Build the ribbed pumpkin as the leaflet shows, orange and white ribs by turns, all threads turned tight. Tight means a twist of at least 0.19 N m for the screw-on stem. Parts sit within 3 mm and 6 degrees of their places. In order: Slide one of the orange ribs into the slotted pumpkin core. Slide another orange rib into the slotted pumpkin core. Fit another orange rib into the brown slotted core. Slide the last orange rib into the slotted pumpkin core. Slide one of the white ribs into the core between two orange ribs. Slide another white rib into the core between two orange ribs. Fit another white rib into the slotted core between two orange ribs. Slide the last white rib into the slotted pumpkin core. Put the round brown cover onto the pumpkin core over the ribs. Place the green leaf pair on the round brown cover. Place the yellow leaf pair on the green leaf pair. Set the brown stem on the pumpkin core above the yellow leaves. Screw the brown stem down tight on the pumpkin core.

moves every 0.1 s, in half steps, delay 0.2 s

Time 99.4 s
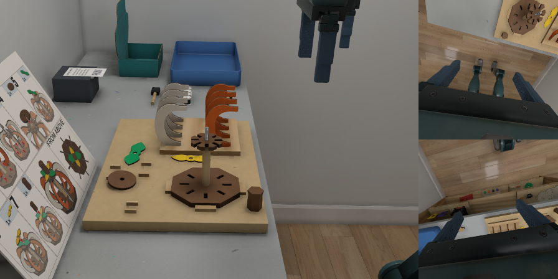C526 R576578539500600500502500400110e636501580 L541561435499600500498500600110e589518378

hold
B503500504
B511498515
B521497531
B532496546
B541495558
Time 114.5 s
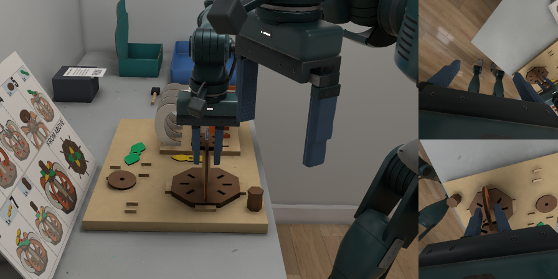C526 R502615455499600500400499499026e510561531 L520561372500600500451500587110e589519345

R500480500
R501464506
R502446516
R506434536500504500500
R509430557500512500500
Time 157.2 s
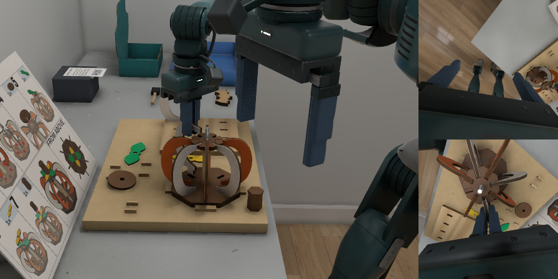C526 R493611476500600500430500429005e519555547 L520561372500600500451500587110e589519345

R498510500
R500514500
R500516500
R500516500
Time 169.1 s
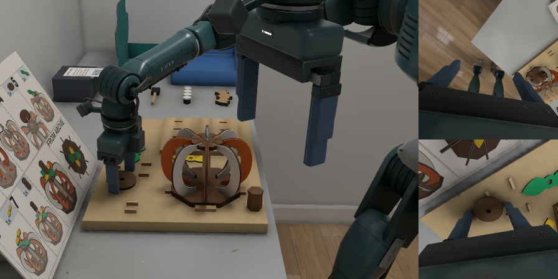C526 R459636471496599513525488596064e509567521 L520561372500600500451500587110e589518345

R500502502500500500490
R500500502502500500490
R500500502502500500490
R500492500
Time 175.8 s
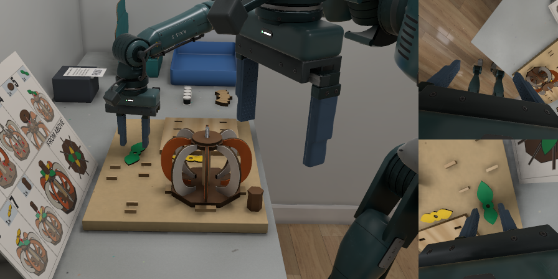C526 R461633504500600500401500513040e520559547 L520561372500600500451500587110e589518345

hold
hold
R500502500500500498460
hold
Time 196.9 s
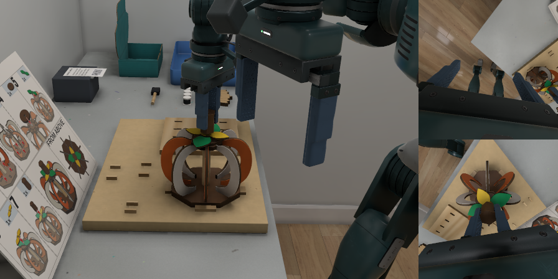C526 R501602467500600501430500429026e515547542 L519561372500600500451500587110e589518345

R500500500500616500500
R500500500500616500500e500498502
R500500500500616500500
R500500500500616500500
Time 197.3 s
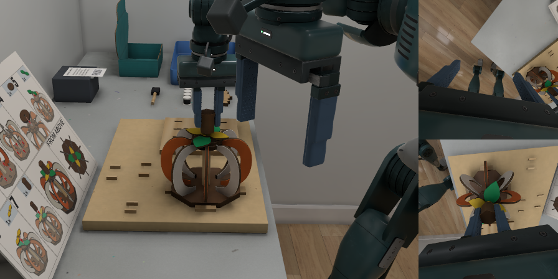C526 R501602467500600501400500494026e515548542 L520562372500600500451500587110e589518345

R500500500500616500500
R500500500500616500500e501498504
R500500500500616500500
R500500500500616500500
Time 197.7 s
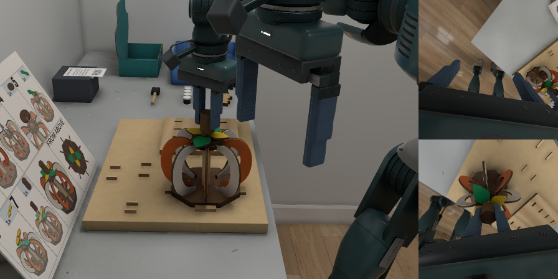C526 R501602467500600501428499570026e515548542 L520562372500600500451500587110e589518345

R500500500500616500500
R500500500500616500500e501498504
R500500500500616500500
R500500500500616500500
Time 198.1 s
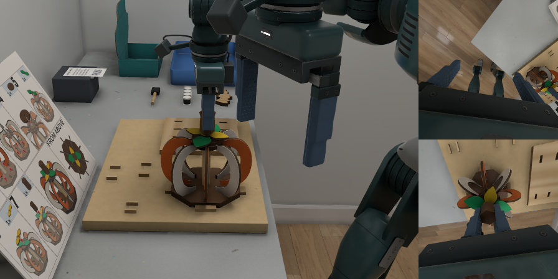C526 R501602467500600501503499600026e515548542 L520562372500600500451500587110e589518345

R500500500500616500500
R500500500500600500500
R500500500500576500500e501496504
R500500500500546500500
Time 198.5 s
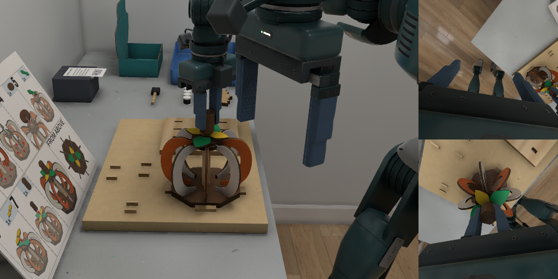C526 R501602467500600501575499566026e515548542 L520562372500600500451500587110e589518345

hold
R500500500500504500500
hold
R500500500500500500516
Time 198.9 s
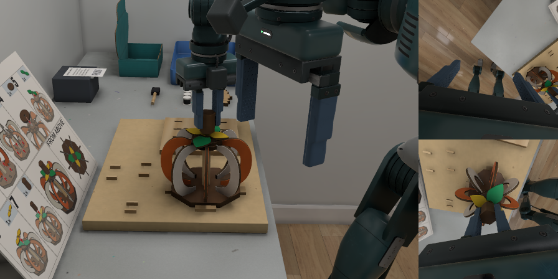C526 R501602467500600501590499543026e515548542 L520562372500600500451500587110e589518345

hold
hold
hold
hold
R500500500500484500500
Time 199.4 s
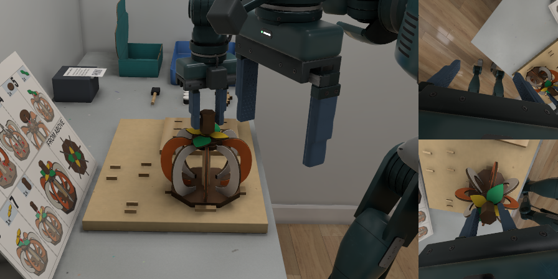C526 R501602467500600501590499543042e515548542 L520562372500600500451500587110e589518345

R500500500500462500500
R500500500500432500500
R500500500500406500500
R500500500500392500500
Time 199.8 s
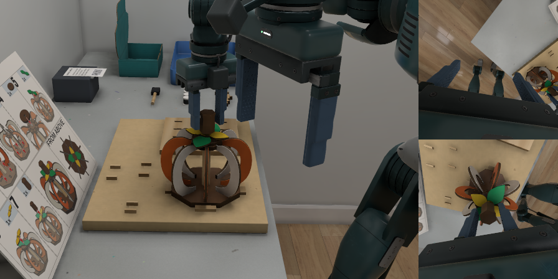C526 R501602467500600501585499553042e515548542 L520561372500600500451500587110e589518345

R500500500500388500500
R500500500498388500500e500492500
R500500500498388500500
R500498500500388500500
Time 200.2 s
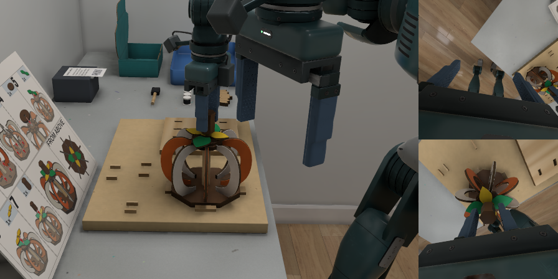C526 R501602467500600501528499596042e515548542 L520561372500600500451500587110e589518345

R500500500500388500500
R500502500500388500500
R500500500500388500500
R500500500500388500500
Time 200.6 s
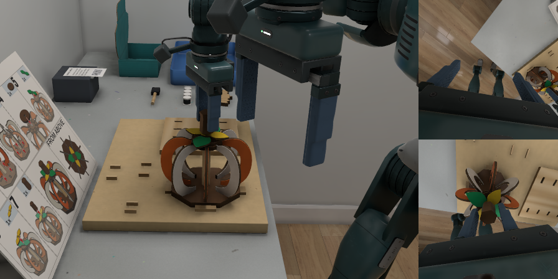C526 R501602467500600501442500581042e515548542 L519561372500600500451500587110e589518345

R500500500500388500500e500494502
R500500500500388500500
R500500500500388500500
R500500500500388500500
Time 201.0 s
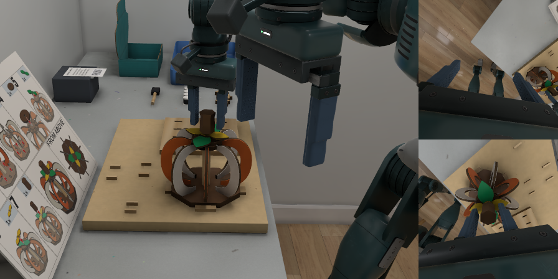C526 R501602467500600501403500524042e515548542 L520561372500600500451500587110e589518345

R500500500498388500500
R500500500498388500500e500492500
R500500500500386500500
R500498500500388500500
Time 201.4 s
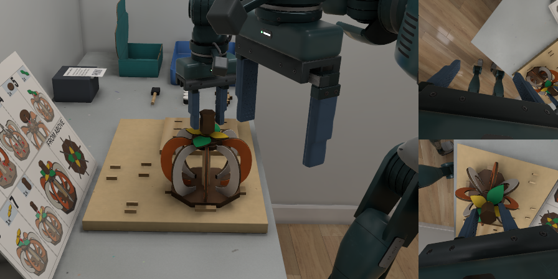C526 R501602467500600500415500447042e515548542 L520562372500600500451500587110e589518345

R500500500500388500500
R500500500500388500500
R500500500500388500500
R500500500500388500500
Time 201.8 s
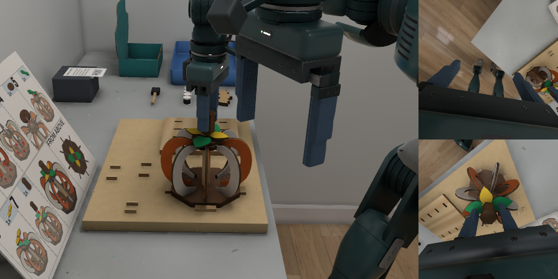C526 R501602467500600500480500402042e515547542 L519561372500600500451500587110e589518345

R500502500500388500500e500494500
R500500500500404500500
R500500500500426500460
R500502500500456500460
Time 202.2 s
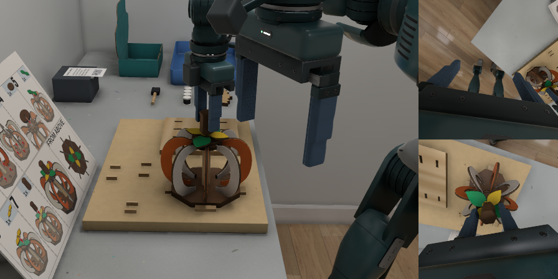C526 R501602467500600500556500417042e515547542 L520561372500600500451500587110e589518345

R500500500500480500463
hold
hold
R500500500500518500500
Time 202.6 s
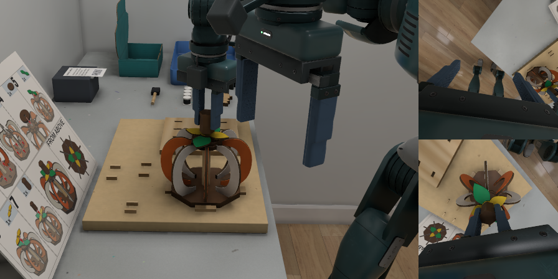C526 R501602467501600501582500443026e515547542 L520562372500600500451500587110e589518345

R500500500500540500500
R500500500500568500500
R500500500500594500500
R500500500500608500500
